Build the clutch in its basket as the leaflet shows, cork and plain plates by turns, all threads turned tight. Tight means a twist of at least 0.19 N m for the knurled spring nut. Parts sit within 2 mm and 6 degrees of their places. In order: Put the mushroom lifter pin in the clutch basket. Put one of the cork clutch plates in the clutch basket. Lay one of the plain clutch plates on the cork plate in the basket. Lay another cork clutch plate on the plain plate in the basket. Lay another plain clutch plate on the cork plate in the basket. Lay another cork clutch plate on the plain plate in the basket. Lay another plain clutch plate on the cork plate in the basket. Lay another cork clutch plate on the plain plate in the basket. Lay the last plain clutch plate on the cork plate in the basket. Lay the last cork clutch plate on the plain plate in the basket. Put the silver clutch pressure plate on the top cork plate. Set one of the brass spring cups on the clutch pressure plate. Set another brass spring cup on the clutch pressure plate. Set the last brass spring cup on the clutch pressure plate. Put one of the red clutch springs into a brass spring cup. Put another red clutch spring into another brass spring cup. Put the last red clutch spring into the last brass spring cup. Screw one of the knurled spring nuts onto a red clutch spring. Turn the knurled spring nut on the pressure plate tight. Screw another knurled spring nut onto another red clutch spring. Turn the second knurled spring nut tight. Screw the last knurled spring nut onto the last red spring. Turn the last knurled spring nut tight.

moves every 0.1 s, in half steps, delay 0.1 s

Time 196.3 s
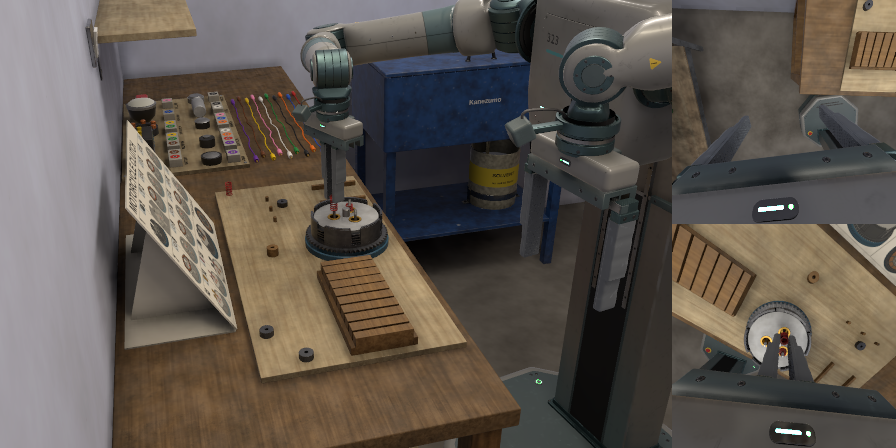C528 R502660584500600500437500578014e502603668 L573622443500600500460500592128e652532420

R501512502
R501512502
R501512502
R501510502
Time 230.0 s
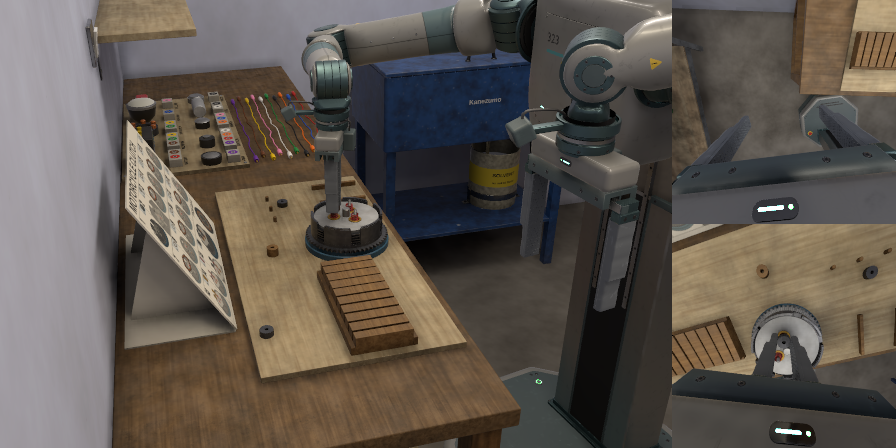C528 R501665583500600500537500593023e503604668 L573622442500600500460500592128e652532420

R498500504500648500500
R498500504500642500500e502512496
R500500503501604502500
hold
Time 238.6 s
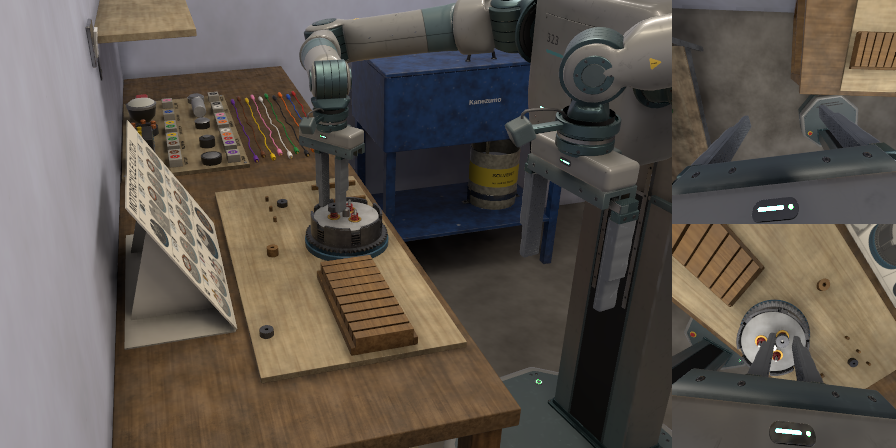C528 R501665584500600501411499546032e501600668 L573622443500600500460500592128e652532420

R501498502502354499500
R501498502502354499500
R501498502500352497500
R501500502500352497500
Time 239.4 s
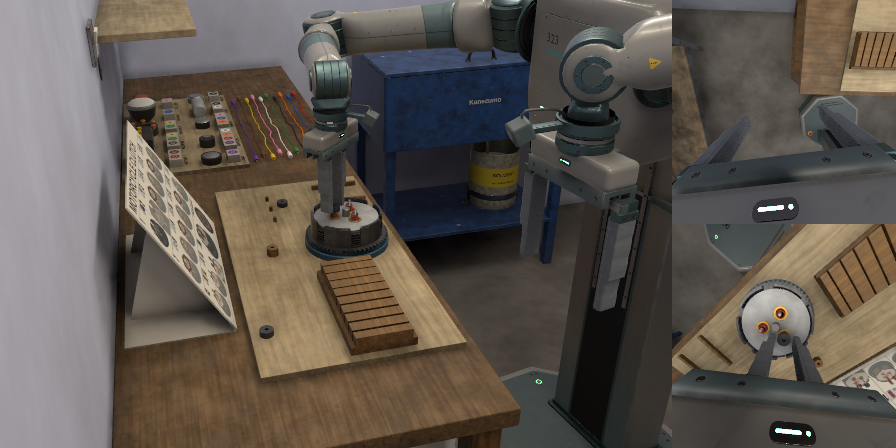C528 R501665584499600501462501407032e501595668 L573621443500600500460500592128e652532420

R501498502502354499500
R501498502502354499500
R501498502502352499500e496488495
R501498502502352499500
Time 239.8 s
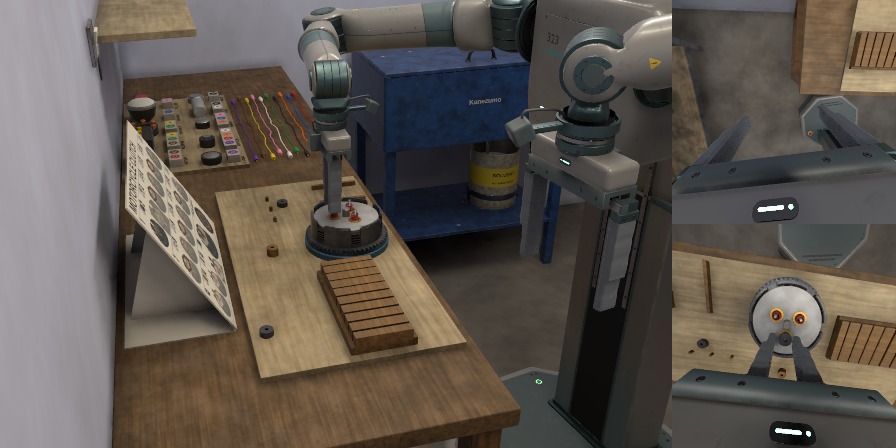C528 R501665584499600501542501409032e500594668 L573622443500600500460500592128e652532420

R501498502502354499500
R503500500500368497500
R503500500500446500500e497490497
R501498502500534500468
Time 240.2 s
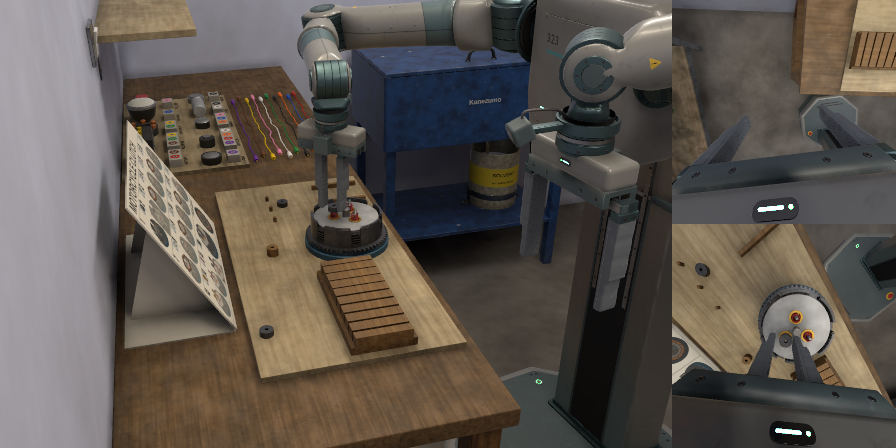C528 R501665584500600501594501466032e500592668 L573622443500600500460500592128e652532420

R501498502498606501500
R498498504500636503500
R497498503500646503500
R498498504500648503500
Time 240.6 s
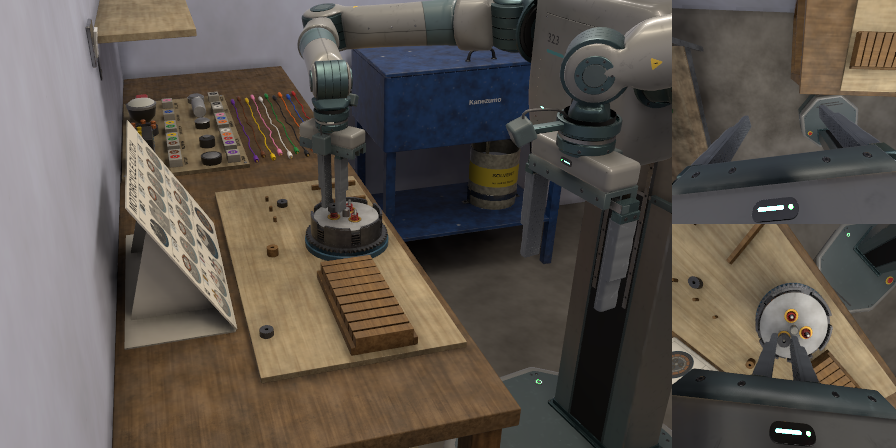C528 R501665583500600501566501425024e500593668 L573622442500600500460500592128e652532420

R497498503500650503500
R497498503500650503500e501510502
R497498503500648503500
R497498503500648503500
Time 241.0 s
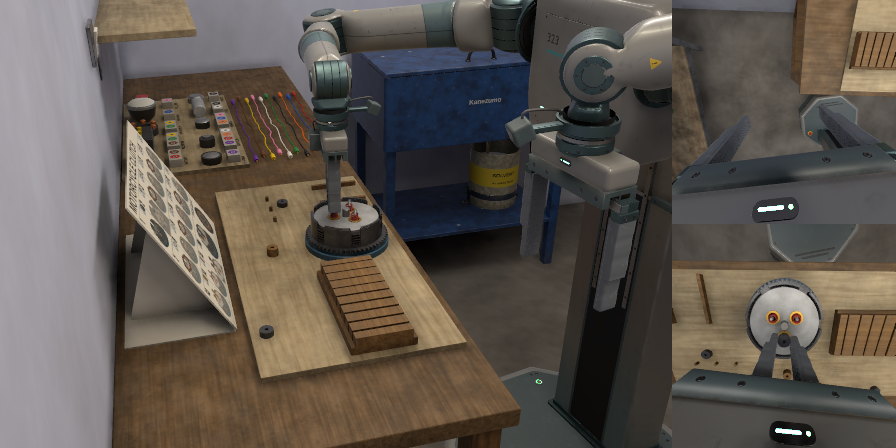C528 R501665583500600501489501401024e501595668 L573622443500600500460500592128e652532420

R497498503501648504500
R497498503501650504500e500512497
R497498503500650503500
R497498503500650503500
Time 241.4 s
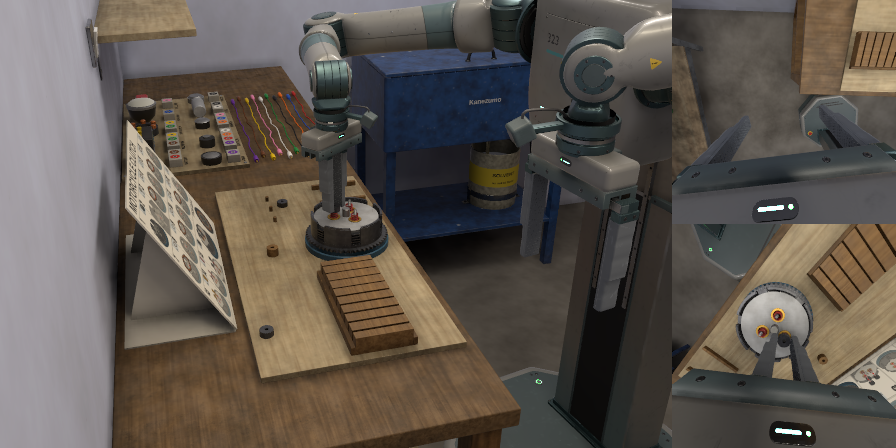C528 R501665584500600501420501441024e501597668 L573621442500600500460500592128e652532420

R497498503500648503500
R497498503500648503500e502510499
R497498503500648503500
R497498503501650504500
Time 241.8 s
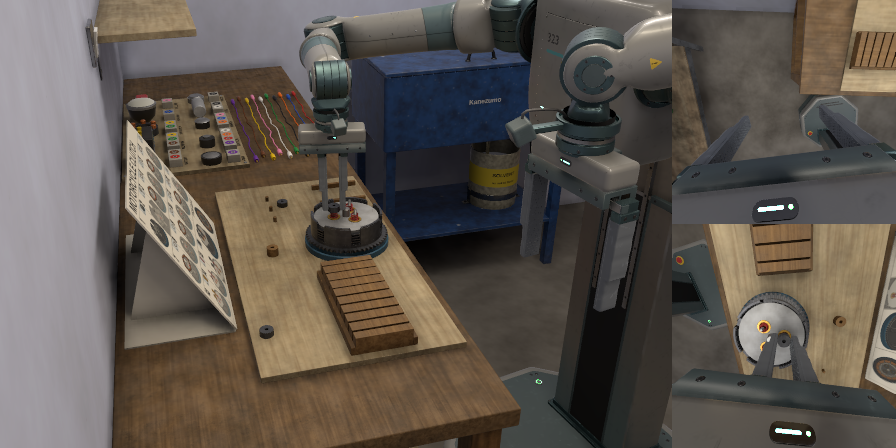C528 R501665584501600501402501519024e501599668 L573621442500600500460500592128e652532420

R497498503501650504500
R497498503501650504500
R497500503501648504500e500510497
R497500503501648504500
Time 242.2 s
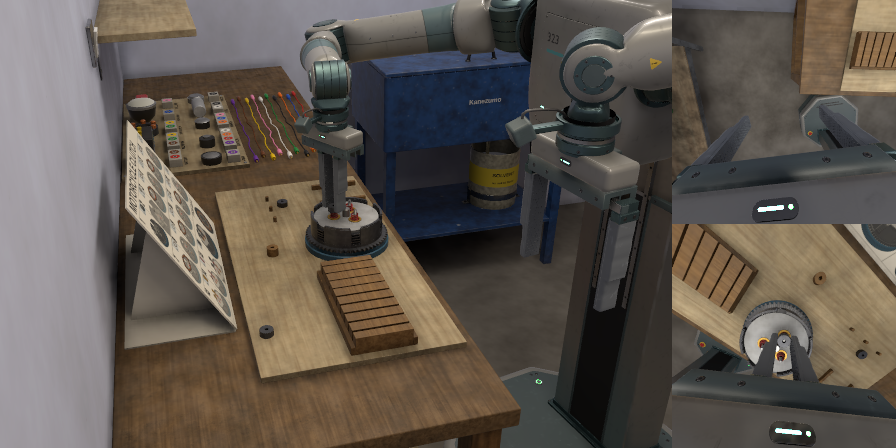C528 R502665583501600501448500585024e502602668 L573622442500600500460500592128e652532420

R495500504501648504500
R495500504501650504500
R495500504503650503500
R495500504503650503500
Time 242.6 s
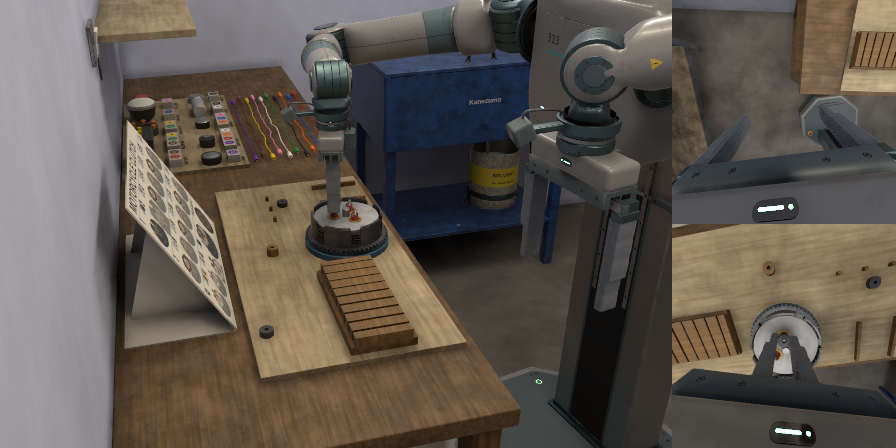C528 R502665583500600500527500596024e502604668 L573622442500600500460500592128e652532420

R495500504501648502500e502514496
R495500504501640502500
R495500504501602502500
R495500504501558502500
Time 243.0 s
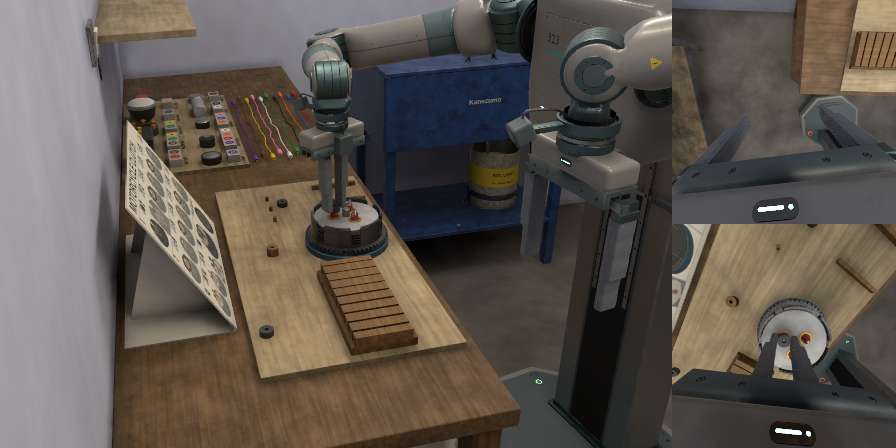C528 R501665583500600500588499547024e503606668 L573622442500600500460500592128e652532420

R495500504501524502500
hold
hold
hold
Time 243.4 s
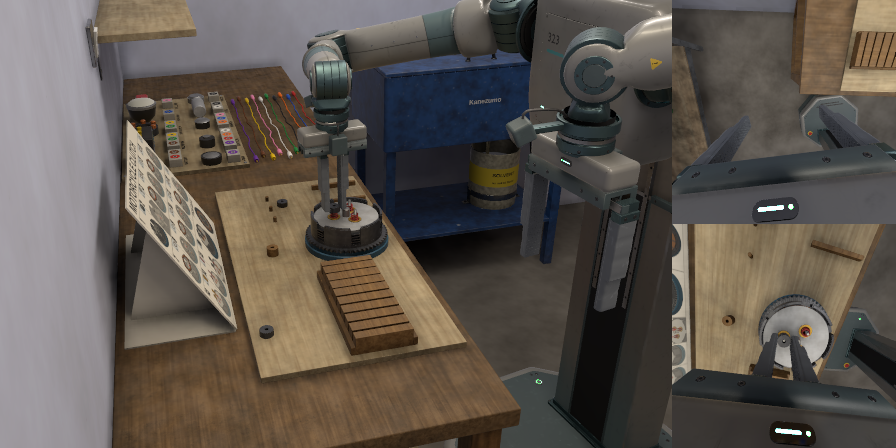C528 R501665583500600501595499532024e503607667 L573622442500600500460500592128e652532420

R495498504500456503510
R495496504500410503508
R500496503501370502500
R503496503501358502500e495480497
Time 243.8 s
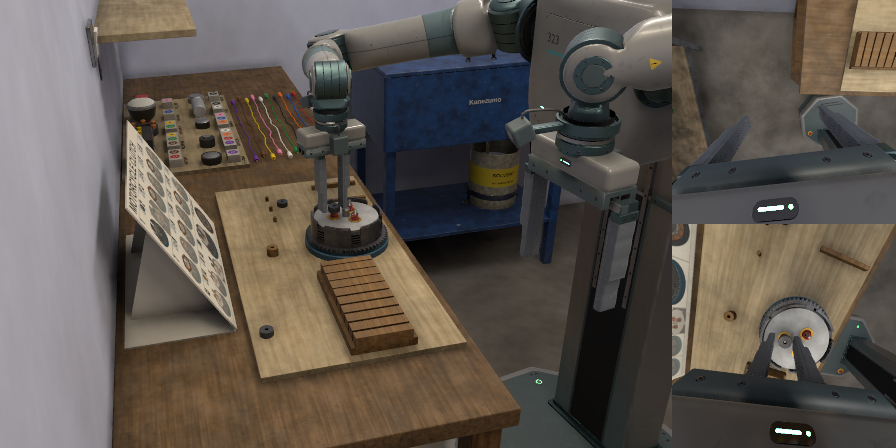C528 R501665584499600500582500557032e503606668 L573622442500600500460500592128e652532420

R504498502502354499500
R501498502502354499500
R501498502502354499500
R501498502500354500500
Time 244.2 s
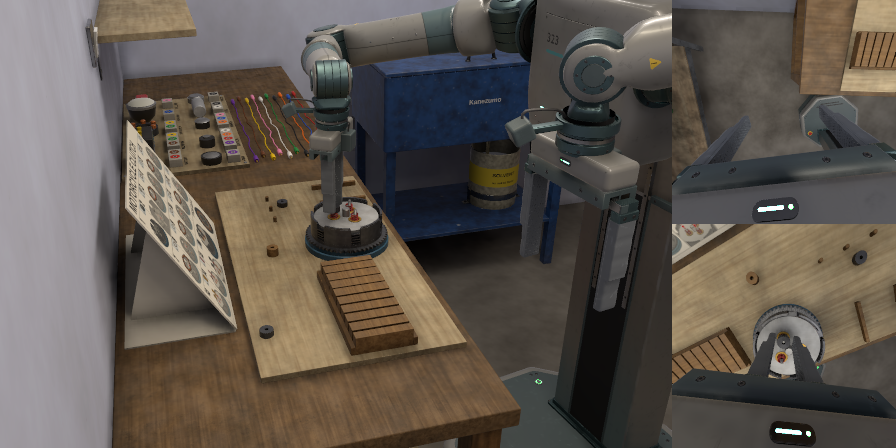C528 R501665584499600501514499599032e502603668 L573622443500600500460500592128e652532420

R501498502500354500500e497482503
R501498502500352500500
R501498502502352499500
R503498500502352499500
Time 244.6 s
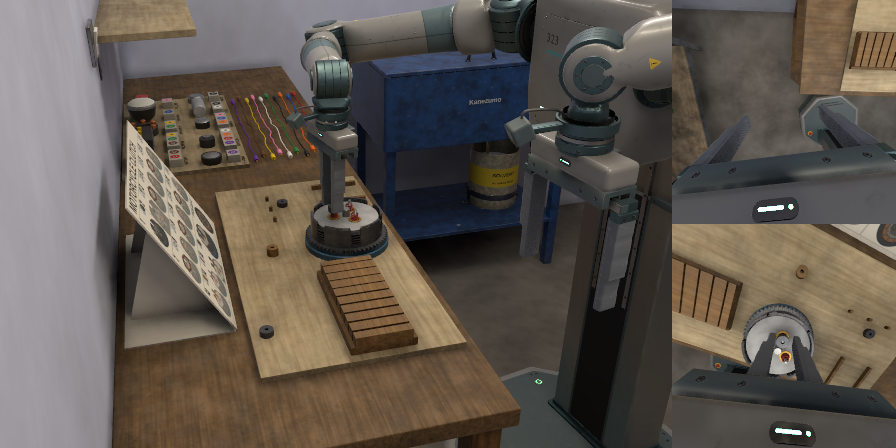C528 R501665584499600500437499577032e502600668 L573622443500600500460500592128e652532420

R501498502502354499500
R501498502502354499500e496484498
R501498502502354499500
R501498502502354499500
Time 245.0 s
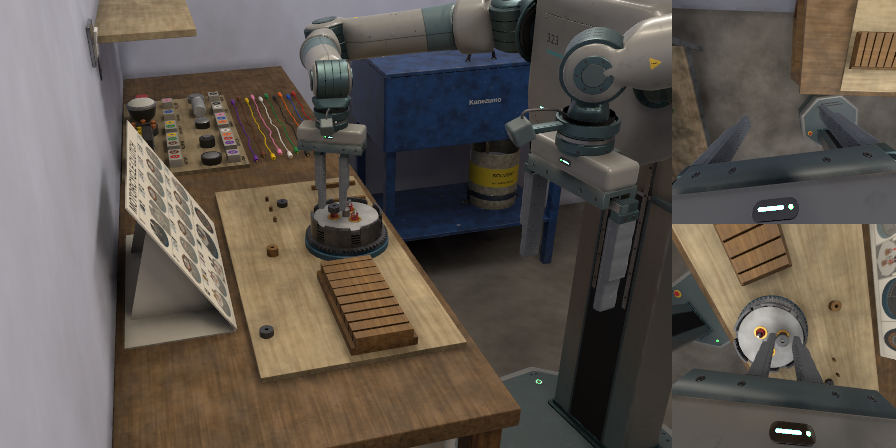C528 R501665584499600501400499506032e501598668 L573622443500600500460500592128e652532420

R501498502502354499500
R501500502502354499500
R501500502502354499500e497484503
R501498502500354500500
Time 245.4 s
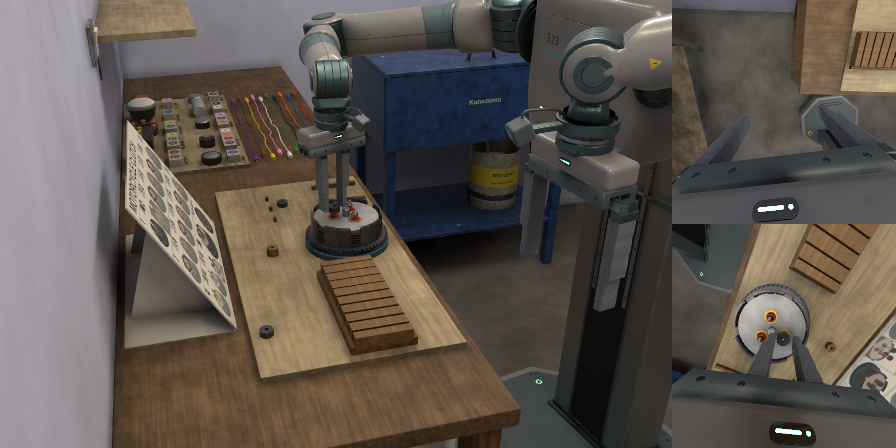C528 R501665584499600501428500431032e501596668 L573622443500600500460500592128e652532420

R501498502500354500500
R501498502502352499500
R501498502502352499500
R501498502502352499500e496484495
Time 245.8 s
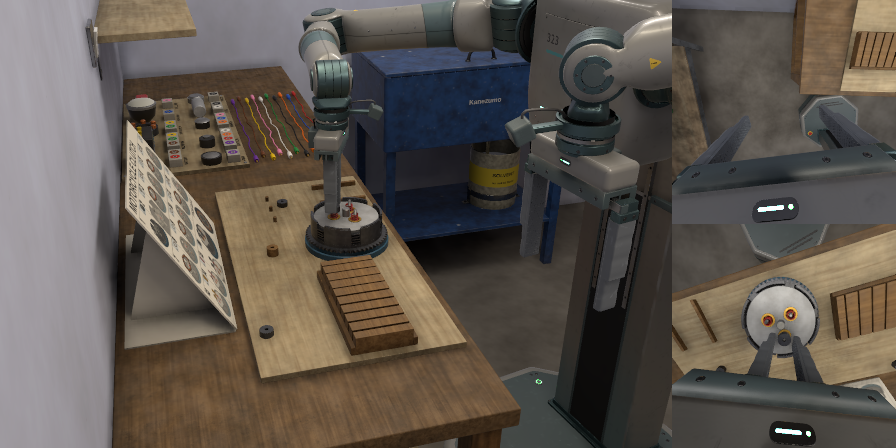C528 R501665584499600500503500400032e501594668 L573621443500600500460500592128e652532420

R501498502502354499500
R501498502502354499500
R501498502502354499500
R501498502500368500500
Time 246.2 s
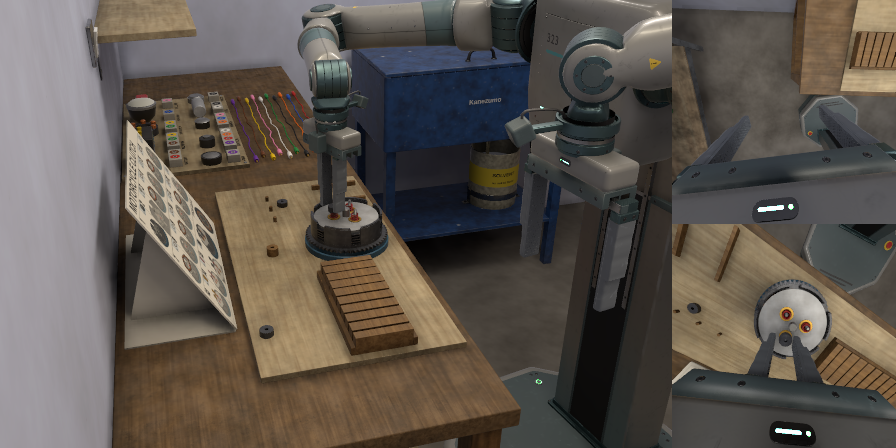C528 R501664584499600501575501434032e500592668 L573622443500600500460500592128e652532420

R501500502500446500500
R503500503498534501468e500500497
R504500502498606501500
R495500504500636503500
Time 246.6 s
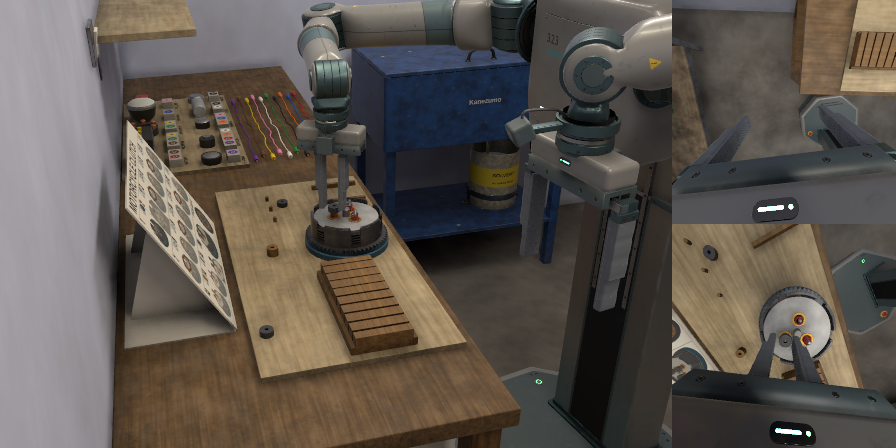C528 R501665583500600500590500456023e500592668 L573622442500600500460500592128e652532420

R497500503500646503500
R497500503500648503500
R497500503500650503500e500512497
R497500503500650503500
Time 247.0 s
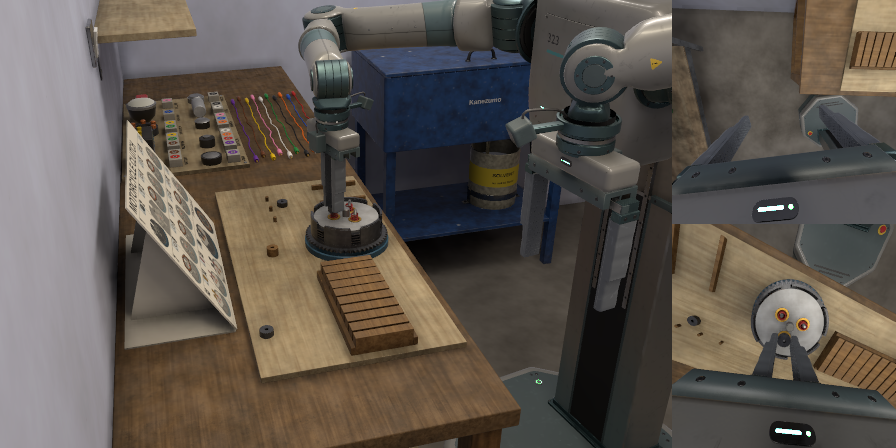C528 R501665583500600500531500405023e501594668 L573622442500600500460500592128e652532420

R497500503500650503500
R497500503498650501500
R497500503498648501500e502510499
R497500503498648501500
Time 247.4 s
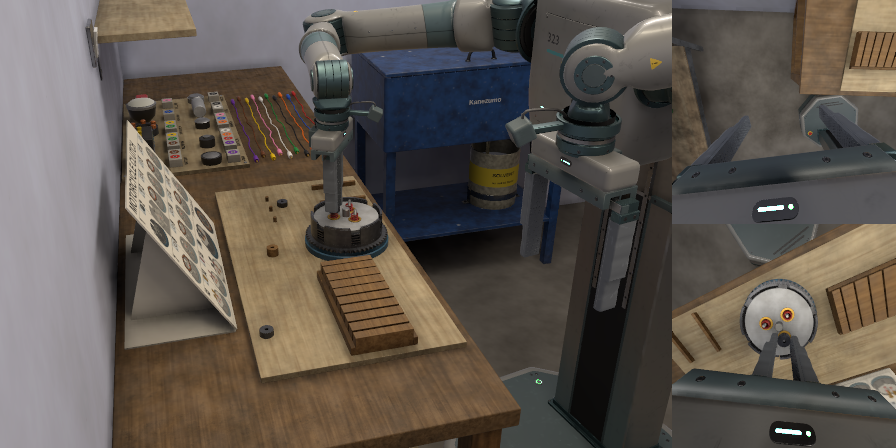C528 R501665583500600501450500413023e501596668 L573622442500600500460500592128e652532420

R497500503500648503500
R497500503500650503500
R497500503498650504500
R497500503498650504500e503514500
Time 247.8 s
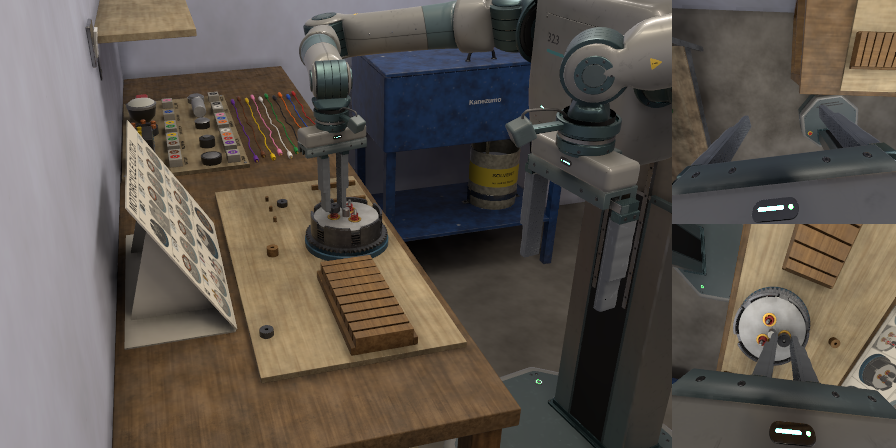C528 R501665583500600501403500478023e501598668 L573622442500600500460500592128e652532420

R497500503498650504500
R497500503500650503500
R497500503500648503500
R497500503500648503500e502512499
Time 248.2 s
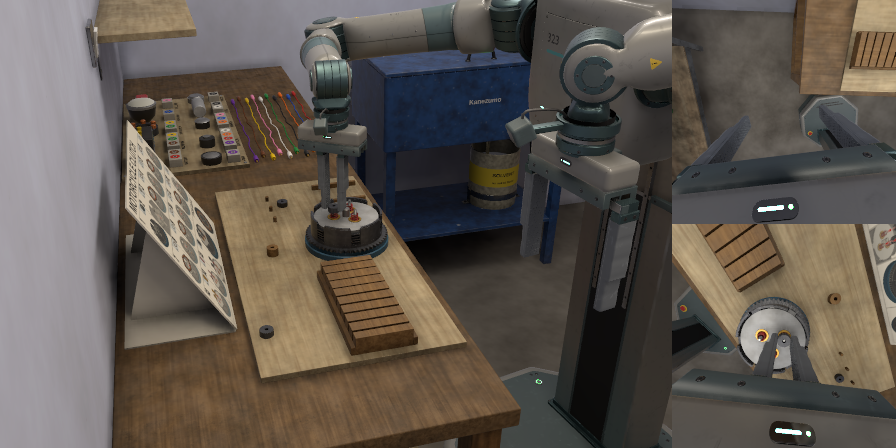C528 R501665583500600500418500557023e502601668 L573622442500600500460500592128e652532420

R497500503500648503500
R497500503500650503500
R497500503500650503500
R497500503500650503500
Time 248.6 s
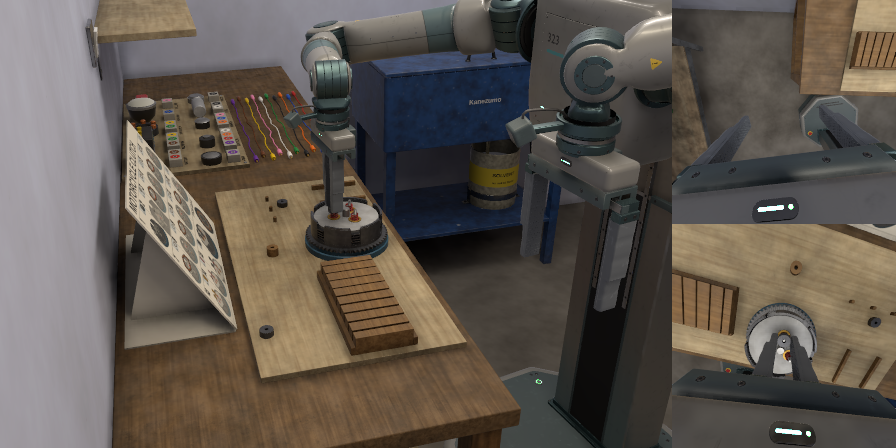C528 R501665583500600500486500599023e502603668 L573622442500600500460500592128e652532420

R497500503500648503500e502516496
R497500503500648503500
R497500503500650503500
R501498502500486500500
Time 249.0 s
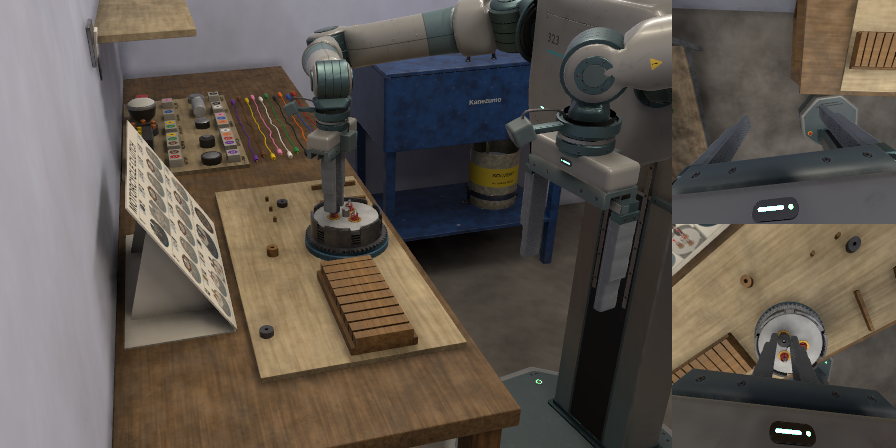C528 R501665584499600500563500578024e503606668 L573622442500600500460500592128e652532420

hold
hold
hold
hold
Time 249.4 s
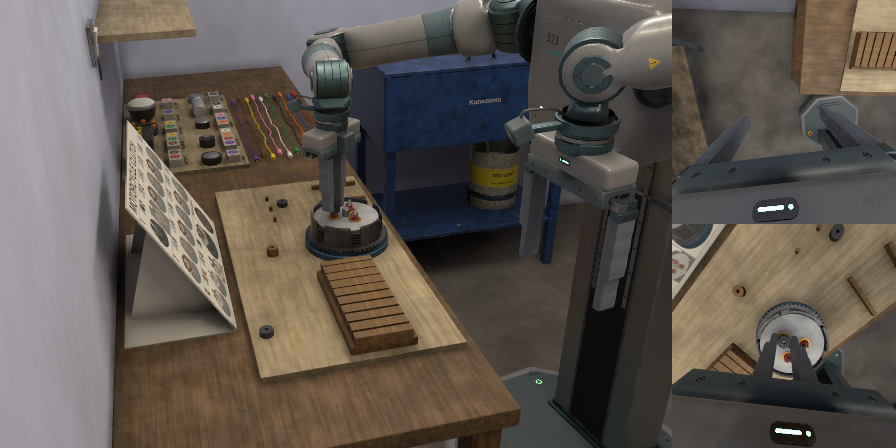C528 R501665584499600500552500585023e503605668 L573622443500600500460500592128e652532420

R506498501499536498500
R506498501497578497500
R506500501497610497500e504512502
R504500499499616498500
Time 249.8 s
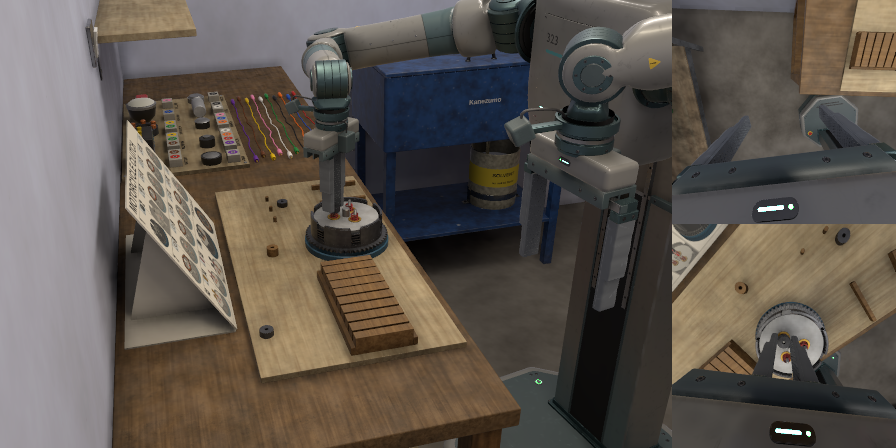C528 R501665584500600500568500573023e503606668 L573622443500600500460500592128e652532420

R503500500500586500500
R503500500500550500500
hold
hold
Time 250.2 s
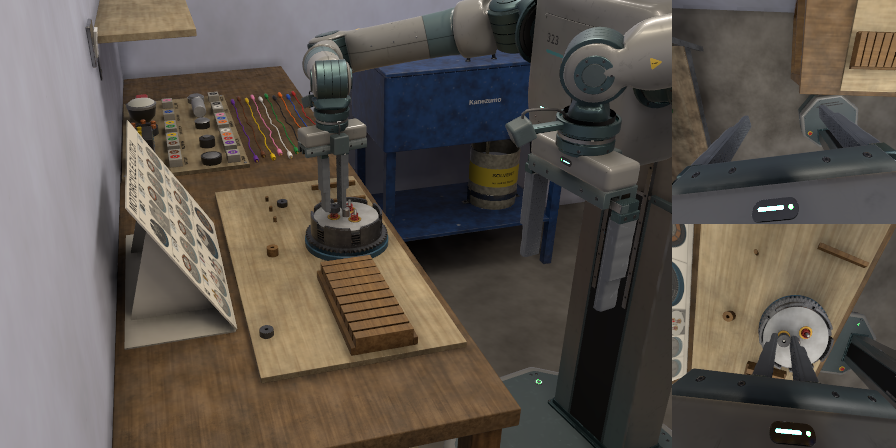C528 R501665583500600500593500537023e503607668 L573622442500600500460500592128e652532420

hold
hold
R501498502500502500510
R501498502500502500509
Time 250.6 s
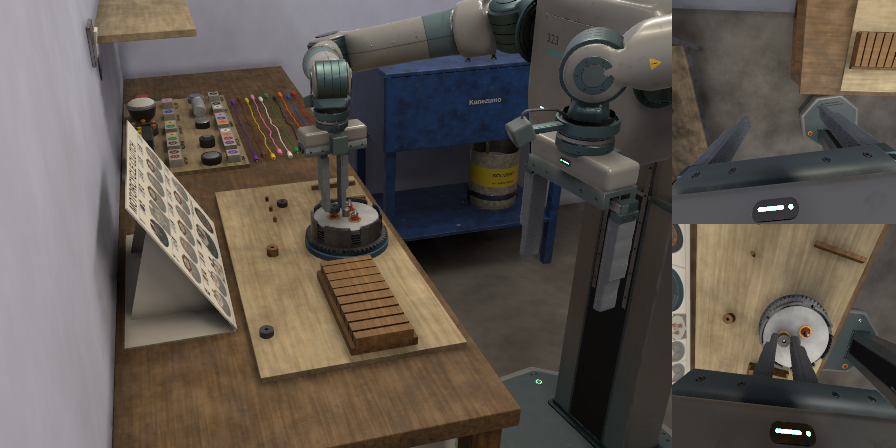C528 R502665583500600499594500535033e503607668 L573622442500600500460500592128e652532420

R501498502
R501498502500500500500
R500492500
R500480500500498500500
R496472488500490500500
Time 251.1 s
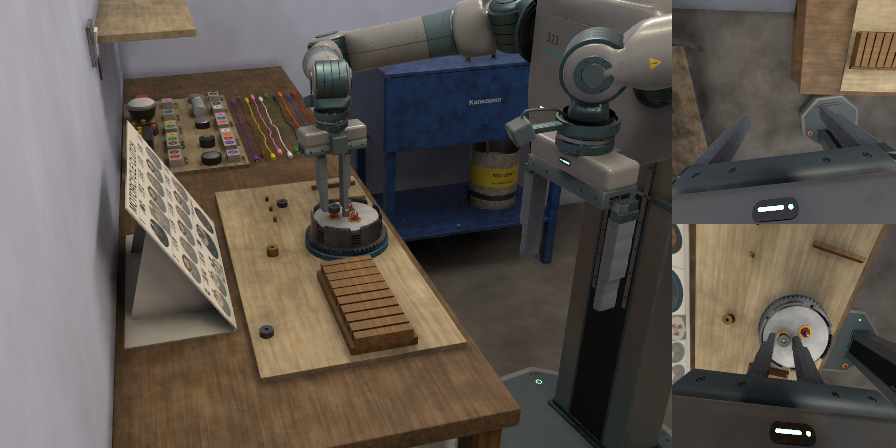C528 R501664583500600500594500535032e503607668 L573622443500600500460500592128e652532420

R489472468500478500500
R481482448500464500500
R474490433500456500500
R473496426500452500511
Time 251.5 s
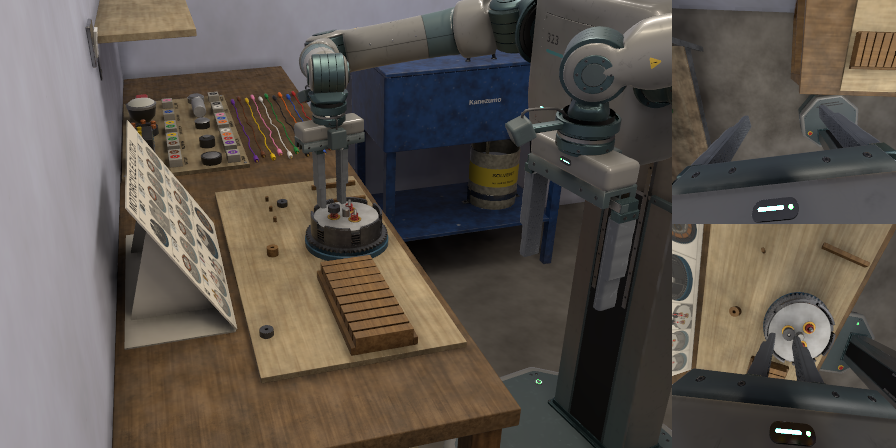C528 R499661578501600500588499547032e500606661 L573621443500600500460500592128e652532420

R472496425498450501500
R472498425498448501500
R472498425498448501500e479488424
R472498425498448501500e481486420
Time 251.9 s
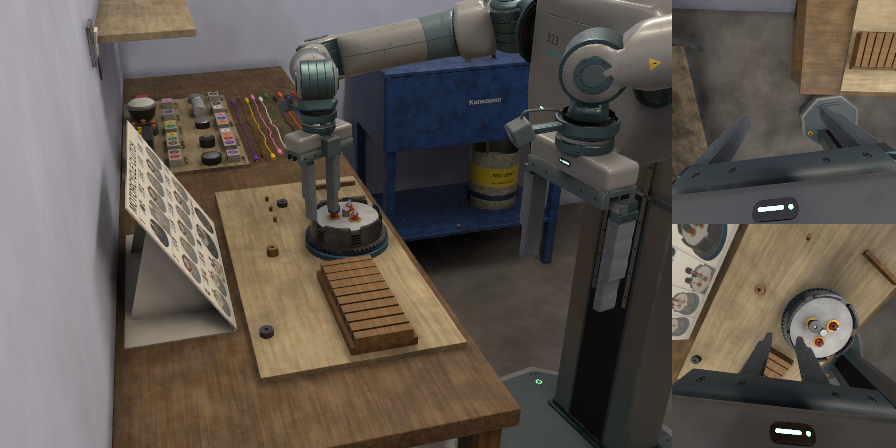C528 R494660566501600500571499570043e496605648 L573622442500600500460500592128e652532420

R472498425498450501500
R472500425498450501500
R471498426498450501500
R472498425498448501500
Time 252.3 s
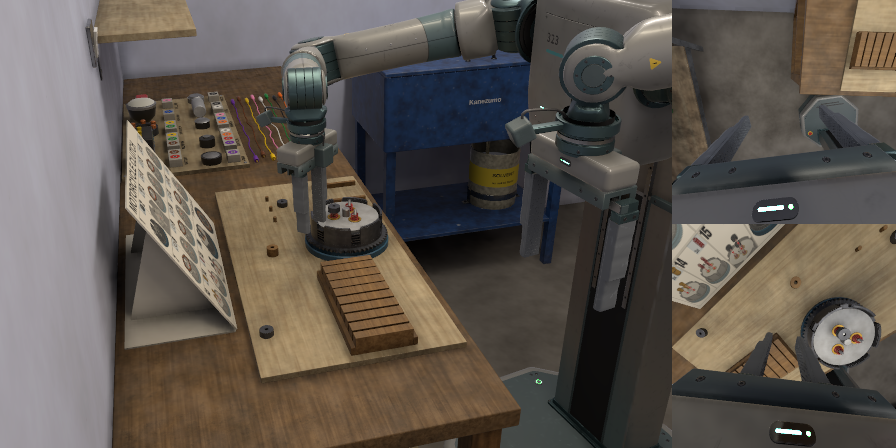C528 R490661553501600500549499587043e494603636 L573622442500600500460500592128e652532420

R471498426500448503500
R472498425500448503500
R472498425498448501500
R472498425498450501500
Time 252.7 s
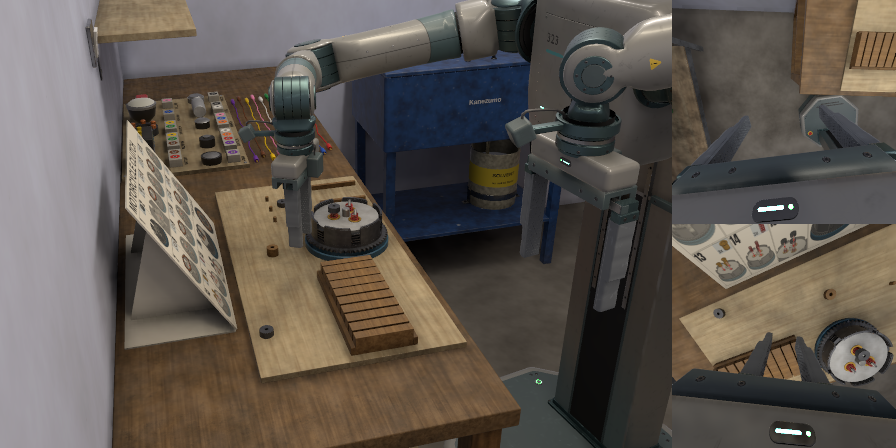C528 R485661540501600501521499598043e493602623 L573622442500600500460500592128e652532420

R471498426498450501500
R471498426498450501500
R471498426498448501500
R472498425498448501500
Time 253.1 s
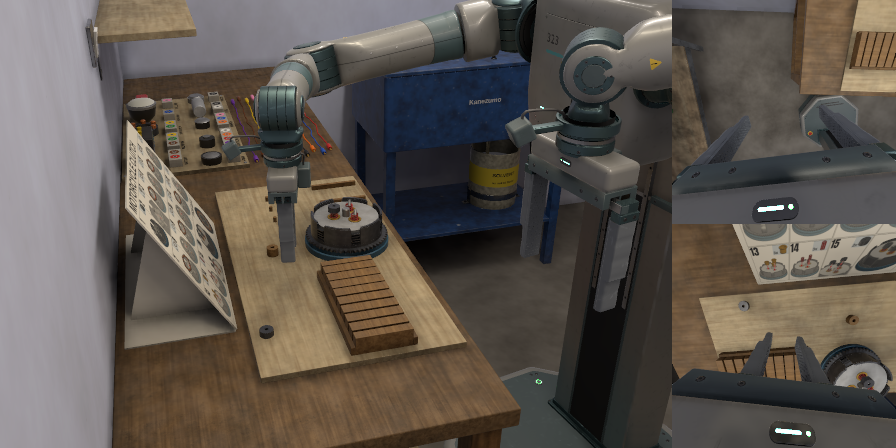C528 R480661528501600501492500600043e494599609 L573622442500600500460500592128e652532420

R472498425498448501500
R472504425498448501500
R471514426498448501500
R473536432498452501500
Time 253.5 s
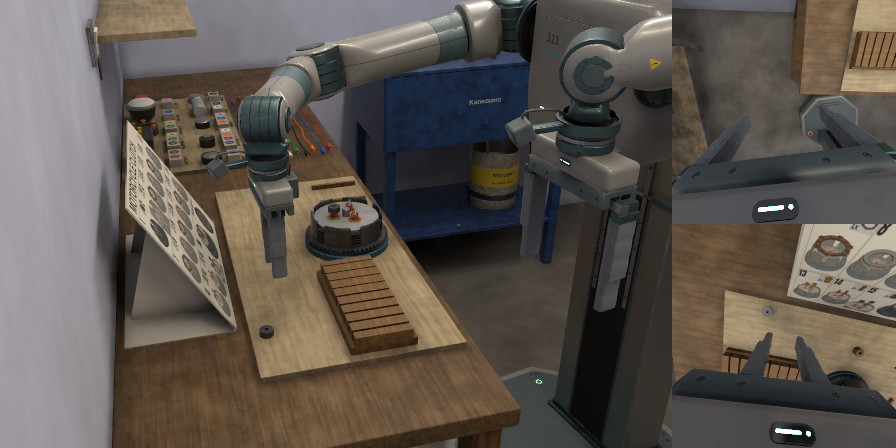C528 R475661515501600501463500593043e496597595 L573622442500600500460500592128e652532420

R478564441498460501500
R484576459500470503500
R490570478
R495548491497492503500
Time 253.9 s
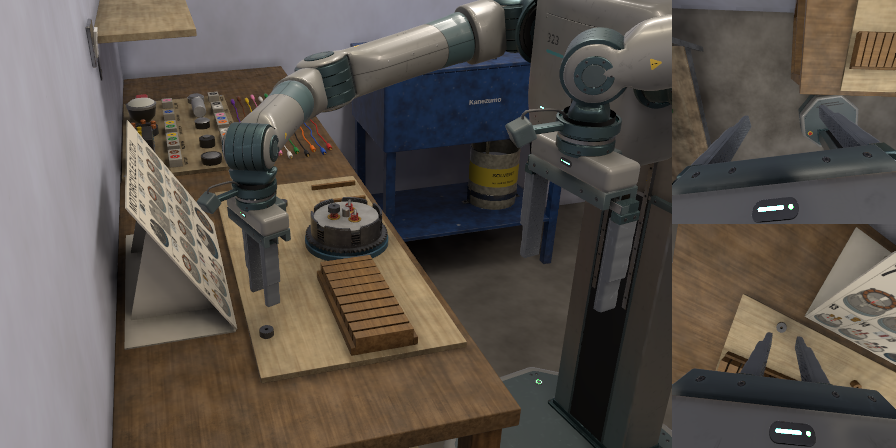C528 R471671505501600501444500583043e501601584 L573622442500600500460500592128e652532420

R500526500
hold
hold
hold
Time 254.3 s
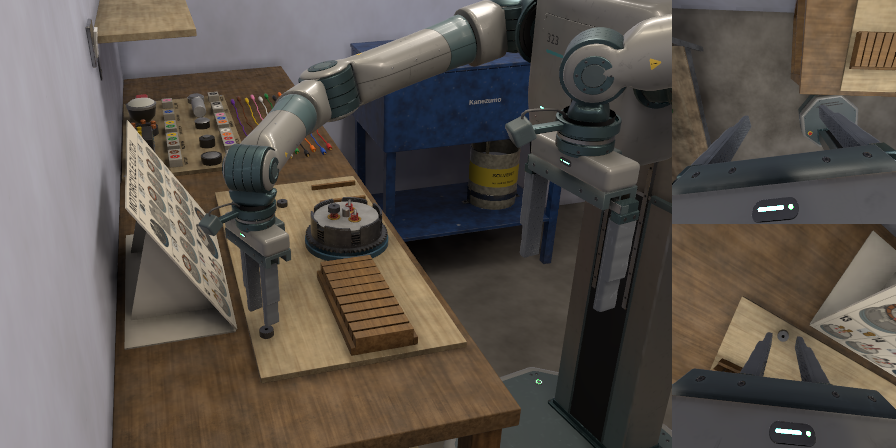C528 R471676504500600500442500581043e501603584 L573622442500600500460500592128e652531420

hold
R504506502
R507516502
R508528504501498502500
R505536503
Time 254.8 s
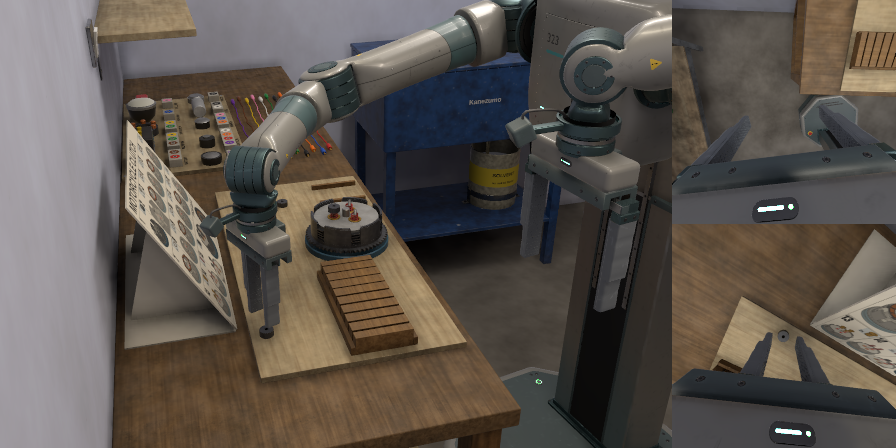C528 R471677504500600500442500581043e502604584 L573622442500600500460500592128e652532420

R503536503
R501532502
R503520503
hold
